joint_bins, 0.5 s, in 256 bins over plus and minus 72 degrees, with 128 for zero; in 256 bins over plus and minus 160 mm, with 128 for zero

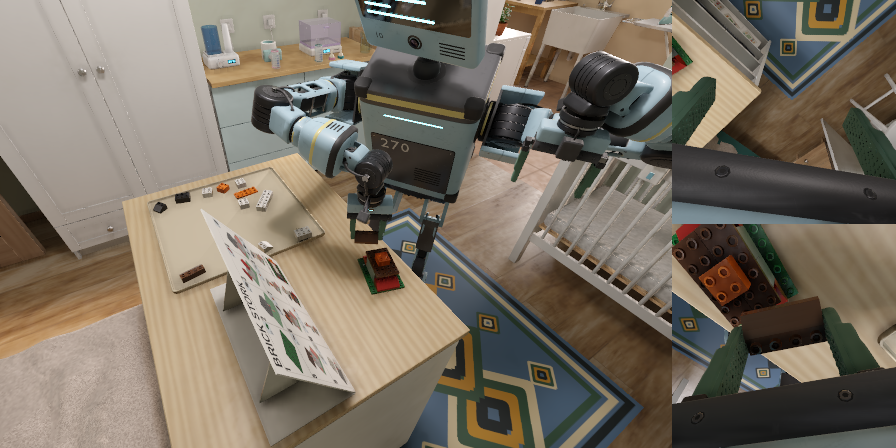R joints 124 15 -103 104 98 -78 -116, 421 -9 954, -1 -1 -100, 40 -91 0, 63. L joints 149 70 -87 120 -59 114 -123, 338 340 1186, 0 0 -100, 0 100 0, 110. Torso joints 434. Base. Camera 1048 201 1583, -67 -32 -67, -45 89 2

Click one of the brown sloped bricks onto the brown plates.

122 105 130 95 129 125 91 122 128 128 128 128 128 128 128 255 128 128 128 128
